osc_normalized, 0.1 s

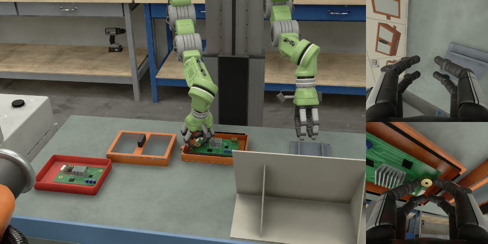R 484 -71 44, -29 -18 -94, 53 -85 0, 22, tips 17 -20 146, 18 18 146, -18 9 142, -18 -9 142. L 549 302 140, 37 8 -93, -91 -18 -37, 27, tips 18 21 146, 18 -21 147, -18 -21 147, -18 21 146. Base. Camera 1821 211 917, -84 -20 -50, -21 98 -5

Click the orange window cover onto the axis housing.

[0.001, -0.003, 0.055, 0.000, 0.000, 0.000, 0.65, 0.000, 0.000, 0.000, 0.000, 0.013, -0.002, 0.000, 0.015, 0.005, 0.000, -0.014, 0.004, 0.000, 0.000, 0.000, 0.000, 0.000, 0.000, 0.57, 0.000, 0.000, 0.000, 0.000, 0.000, 0.000, 0.000, 0.000, 0.000, 0.000, 0.000, 0.000, 0.000, 0.000, 0.000]
